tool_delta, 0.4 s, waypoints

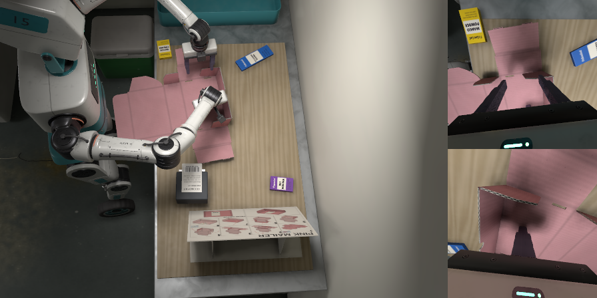R -5 1587 772, -6 95 30, -93 6 -37, 0. L -41 1515 914, -1 100 0, 98 1 21, 88. Base. Camera 1616, 4 94 35, 100 -4 0

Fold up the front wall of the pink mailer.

R503501511499500500500 L501491517505500500501 B500500500
